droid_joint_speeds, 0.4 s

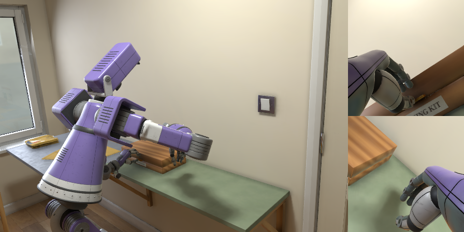R joints 82 57 -80 138 30 -77 72, 410 -129 121, 0 0 -100, 98 18 0, 28, tips 15 25 124, 24 68 125, 6 69 126, -10 40 66. L joints 57 54 -110 109 -81 -97 127, 399 201 65, 92 0 -40, -40 0 -92, 15, tips 15 -32 124, 24 -62 126, 6 -62 126, -10 -40 66. Torso joints 440. Base. Camera -601 -1154 730, 68 69 -24, 70 -71 -6

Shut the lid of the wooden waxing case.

[0.00, 0.00, 0.00, 0.00, 0.00, 0.00, 0.00, 0.70, 0.000, 0.000, 0.000, 0.000, 0.000, 0.000, 0.000, 0.000, 0.000, 0.000, 0.000, 0.000, -0.01, -0.02, 0.01, -0.06, -0.01, -0.01, 0.04, 0.84, 0.000, 0.000, 0.000, 0.000, 0.000, 0.000, 0.000, 0.000, 0.000, 0.000, 0.000, 0.000, 0.000, 0.000, 0.000, 0.000]
